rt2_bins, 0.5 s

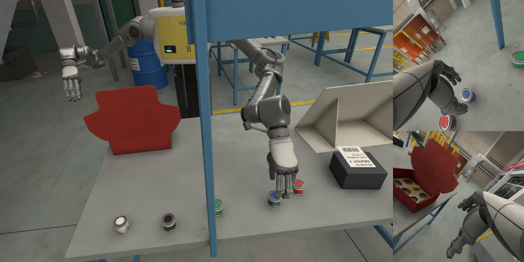R 496 -403 1002, 23 13 -97, 84 48 26, 104, tips 9 -10 133, 25 110 136, 6 112 135, -12 113 132. L 820 489 875, 0 0 -100, -95 -31 0, 59, tips 12 -13 134, 26 -89 135, 7 -89 135, -11 -43 71. Base. Camera 1356 402 1409, -81 -23 -54, -22 97 -8

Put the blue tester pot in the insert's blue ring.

0 128 128 128 128 128 128 0 128 128 128 128 128 128 128 128 128 128 128 128 129 126 127 128 128 128 109 128 128 128 128 128 128 128 128 128 128 128 128 128 128 128
